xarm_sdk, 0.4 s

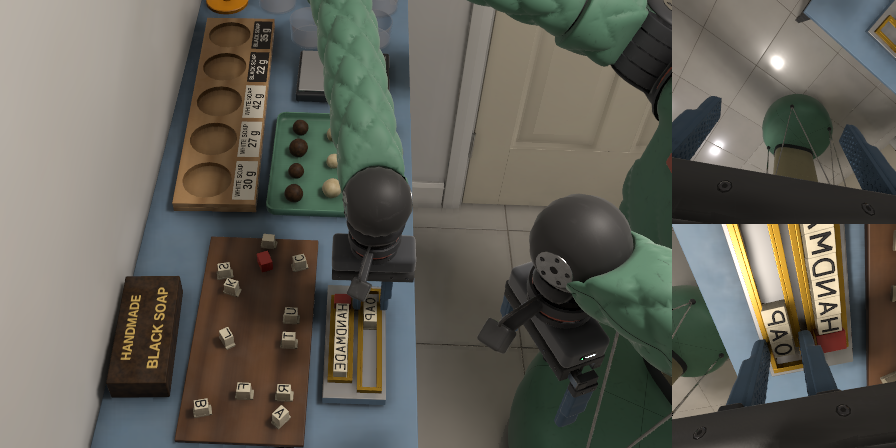R 660 -43 39, 0 0 -100, 92 -39 0, 28. L 595 242 250, 0 0 -100, 0 -100 0, 110. Camera 974 611 1038, -24 -61 -76, -93 36 1
right.set_servo_cartesian([659.9, -42.6, 39.1, 179.9, -0.1, 67.0])
right.set_gripper_position(215)
left.set_servo_cartesian([594.7, 241.6, 250.4, -180.0, 0.1, 0.0])
left.set_gripper_position(850)

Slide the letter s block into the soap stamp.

right.set_servo_cartesian([663.0, -45.3, 59.9, 179.9, -0.1, 67.0])
left.set_servo_cartesian([594.7, 241.5, 250.4, -179.9, 0.1, 0.0])
